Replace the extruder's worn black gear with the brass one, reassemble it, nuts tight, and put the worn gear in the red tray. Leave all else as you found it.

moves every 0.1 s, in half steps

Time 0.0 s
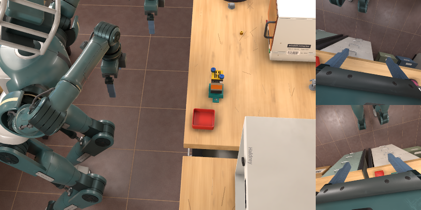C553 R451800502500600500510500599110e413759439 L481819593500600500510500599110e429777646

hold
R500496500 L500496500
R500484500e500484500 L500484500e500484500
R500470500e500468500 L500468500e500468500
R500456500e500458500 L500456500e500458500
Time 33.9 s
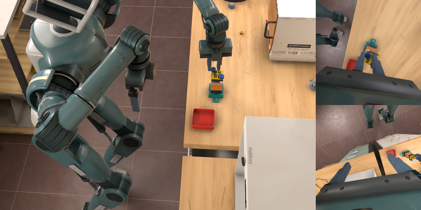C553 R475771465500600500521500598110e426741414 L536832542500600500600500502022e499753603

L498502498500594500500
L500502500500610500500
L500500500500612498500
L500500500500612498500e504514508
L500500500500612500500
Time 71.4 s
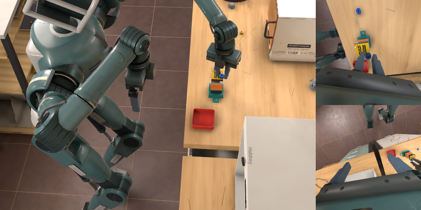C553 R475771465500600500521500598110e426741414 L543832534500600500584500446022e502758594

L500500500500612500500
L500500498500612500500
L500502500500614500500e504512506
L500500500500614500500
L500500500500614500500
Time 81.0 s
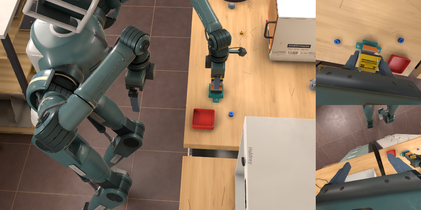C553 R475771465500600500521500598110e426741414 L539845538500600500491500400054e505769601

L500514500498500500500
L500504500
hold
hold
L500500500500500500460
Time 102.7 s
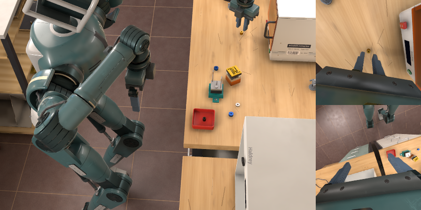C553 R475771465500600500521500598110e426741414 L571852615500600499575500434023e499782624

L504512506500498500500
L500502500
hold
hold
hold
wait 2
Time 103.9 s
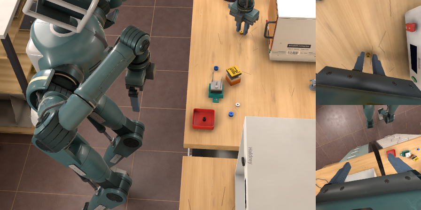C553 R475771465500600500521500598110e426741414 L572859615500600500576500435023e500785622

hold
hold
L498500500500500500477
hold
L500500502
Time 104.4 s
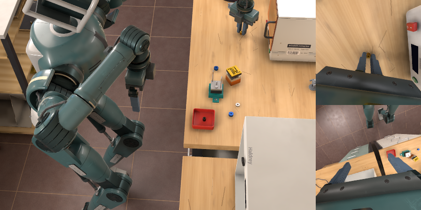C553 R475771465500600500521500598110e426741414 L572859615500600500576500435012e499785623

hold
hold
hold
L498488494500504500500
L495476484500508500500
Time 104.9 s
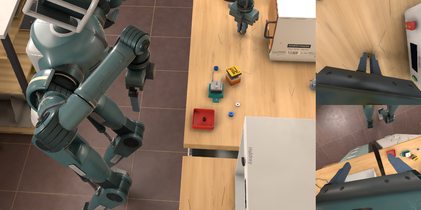C553 R475771465500600500521500598110e426741414 L572857615500600500575500434011e499785623

L484470461500520500500
L471470435500532500500
L465468418500542500500
L464468412500546502500
L462466408500546502500
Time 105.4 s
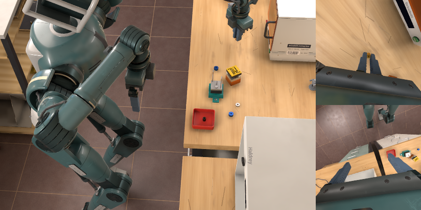C553 R475771465500600500521500598110e426741414 L564849596500600500549500413011e497777626

L462466408498546500500
L462466408498546500500
L464468410500546502500e507474476
L464468410500546502500e509474470
L464466410498546500500e509476470
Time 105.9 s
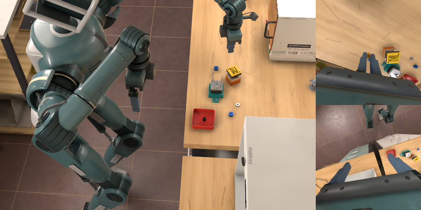C553 R475771465500600500521500598110e426741414 L555841574500600500512500401011e498771621

L462466410498546500500
L462468410500546500500
L462468410500546502500
L464468412500544502500
L467476419500542500500
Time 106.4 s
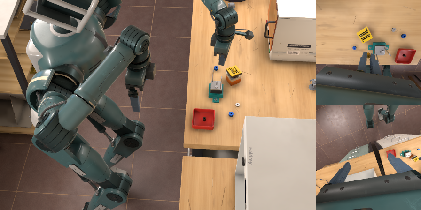C553 R475771465500600500521500598110e426741414 L543831547500600500466500406011e502766610

L471488429500536500500
L478516449498526500500
L487542469498516500500
L495554488
L498548496500502500500
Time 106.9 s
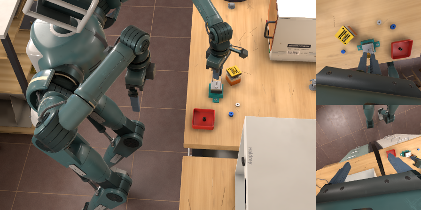C553 R475771465500600500521500598110e426741414 L539839538500600500450500414011e504769603

L500528500
hold
hold
L500500500
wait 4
L498504500
L498510500
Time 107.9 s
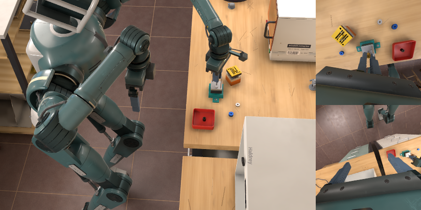C553 R475771465500600500521500598110e426741414 L539841537500600500449500414011e505770603

L500512500
L500508500
L500504500
hold
hold
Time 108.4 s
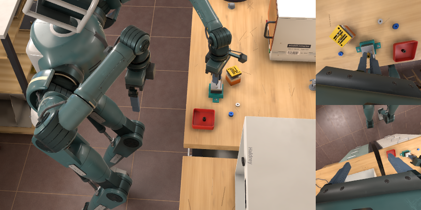C553 R475771465500600500521500598110e426741414 L539843538500600500449500414011e505771603

L500510500e500496496
L500520500
L500522500
L500516500
L500508500
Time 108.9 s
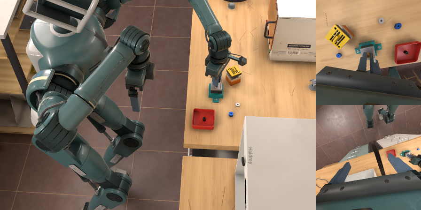C553 R475771465500600500521500598110e426741414 L539847538500600500450500414011e505772602

hold
hold
L500502500500500500512
hold
hold
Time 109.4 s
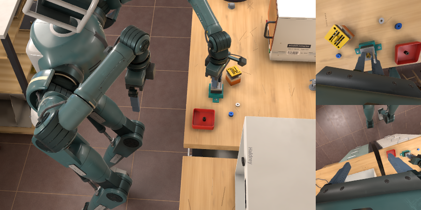C553 R475771465500600500521500598110e426741414 L539848538500600500450500414019e505772602

hold
L500486500
L500464500
L502438500
L502420500
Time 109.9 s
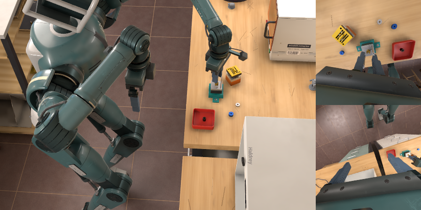C553 R475771465500600500521500598110e426741414 L539838538500600500449500414023e505769603

L506424496500498500503
L512448489500496500500
L523484479500494500500
L537518468500490500500
L548546460502488500500
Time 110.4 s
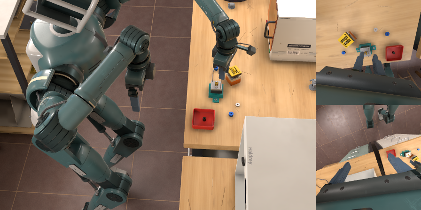C553 R475771465500600500521500598110e426741414 L544831533500600500454500411026e505766597

L554562454502486500500
L554570454500486500500
L550576458500488498500
L537574468500490498500
L521562483
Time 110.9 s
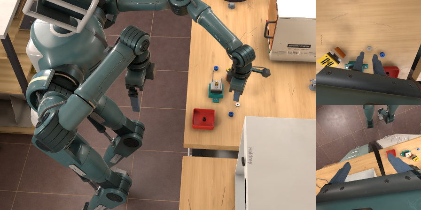C553 R475771465500600500521500598110e426741414 L557851522499600500465500406026e508781577

L510542494
hold
L500504500
hold
hold
hold
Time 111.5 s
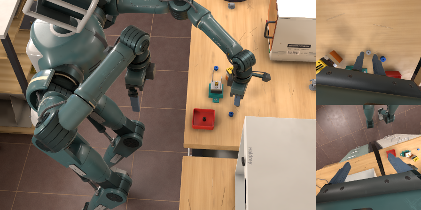C553 R475771465500600500521500598110e426741414 L558854521500600500465500406026e508784575

hold
hold
L500514500
L502526500
L500530500
L500524500
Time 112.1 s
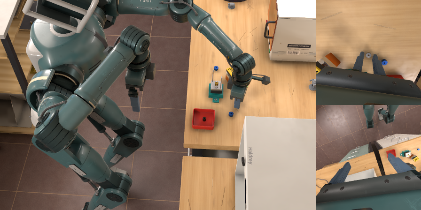C553 R475771465500600500521500598110e426741414 L558859521500600500465500406026e508787574

L498514500
L500504498
hold
hold
L500500500500500500474
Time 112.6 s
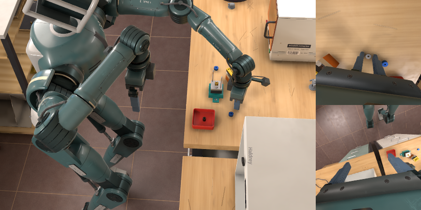C553 R475771465500600500521500598110e426741414 L558860521500600500465500406024e507788574

hold
hold
hold
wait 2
L500480500
L500454500
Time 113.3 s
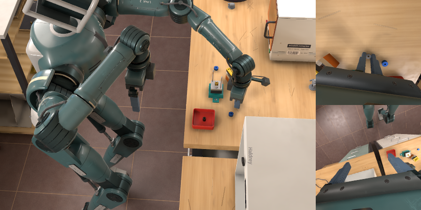C553 R475771465500600500521500598110e426741414 L558859521500600500465500406014e507787574

L498424502
L492406506500502500500
L477406521500512500500e498434544
L458418536500522502500e495436566
L444430550500530502500e490444584
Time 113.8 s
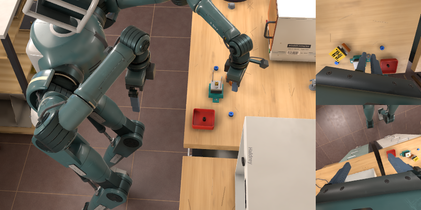C553 R475771465500600500521499598110e426741414 L553837525500600500457500410014e507772584

L436444555500534502500e484454589
L440466550500532502500
L452490540500526502500
L469530525500516502500
L483562513500508502500
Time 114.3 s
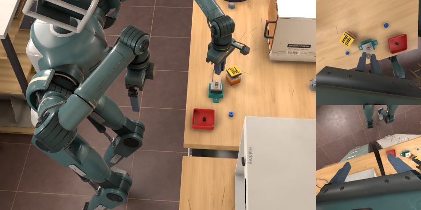C553 R475771465500600500521500598110e426741414 L541829536500600500437500422014e504766602

L494570506
L500556502
L498532500
hold
L500500500
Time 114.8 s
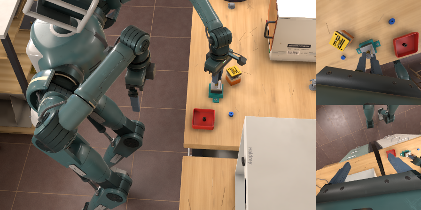C553 R475771465500600500521500598110e426741414 L539843537500600500435500424014e505771603

hold
hold
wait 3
L500506500500486500500
L500512500500470500500
L500514500500456500500
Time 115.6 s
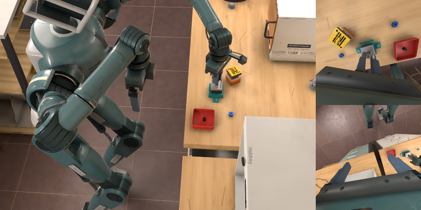C553 R475771465500600500521500598110e426741414 L539844538499600500447499415014e505772602

L500512500500450500500
L500508500500466500500
hold
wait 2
L500504500
L500502500500500500510
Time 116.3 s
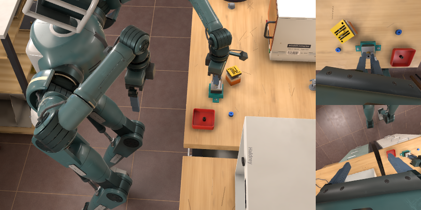C553 R475771465500600500521500598110e426741414 L539844538500600500465500406014e505772602

L500500500500500500507
hold
hold
hold
L500494502
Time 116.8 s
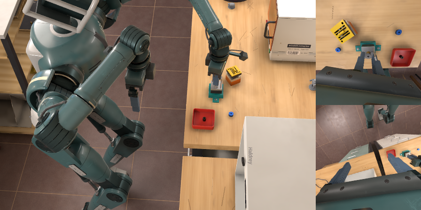C553 R475771465500600500521500598110e426741414 L539844538500600500466500406021e505772602

L500488502
L500490500
Le500492494
hold
L500500500500500500487
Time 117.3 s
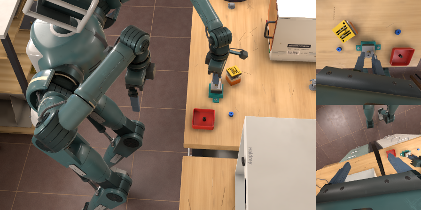C553 R475771465500600500521500598110e426741414 L539843538500600500465500406021e505770602

hold
hold
hold
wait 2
L500508500
L500516500
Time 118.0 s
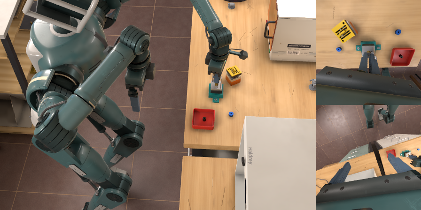C553 R475771465500600500521500598110e426741414 L539844538500600500465499406007e505770602

L500520500
L500524500
L500532500
L500538500
hold
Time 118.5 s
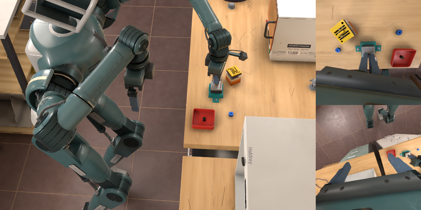C553 R474771466501600500521500598110e426741414 L539845538501600499466500406007e505771602

hold
hold
L500516500
L500500500502500502519
L500484500
L500472500
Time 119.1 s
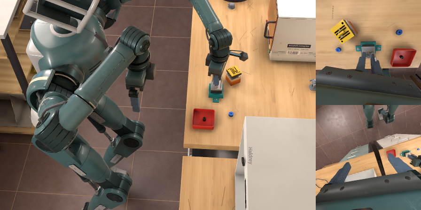C553 R475771465500600500521500598110e426741414 L539845538499600500466500406016e505771602

L498476500
hold
hold
hold
hold
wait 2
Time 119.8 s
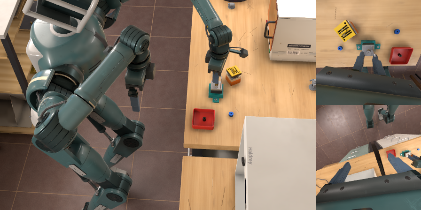C553 R475771465500600500521500598110e426741414 L539841538500600500466500406026e505769602

L502480500
L502458500
L504444502500496498500
L508444506500490500528
L517462513500478500500
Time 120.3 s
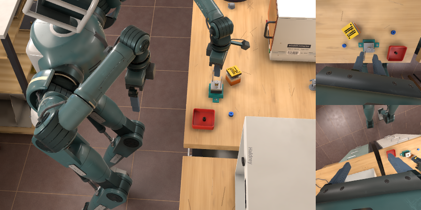C553 R475771465500600500521500598110e426741414 L540830538500600500469500405029e503765603

L529488523500464500500
L543518534500446500500
L552540542500434500500
L554548544500430500500e506518500
L550546542500434500500
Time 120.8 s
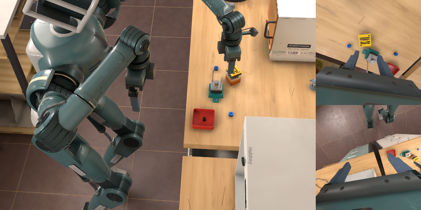C553 R475771465500600500521500598110e426741414 L551835547500600500519500402054e504767604

L537538530500452498500
L521530517500474498500
L510516506500490500500
hold
hold
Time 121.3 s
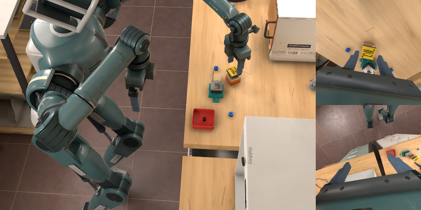C553 R475771465500600500521500598110e426741414 L557842552500600500542500409054e505771604

hold
hold
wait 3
L498516500
L498536500
L498550502
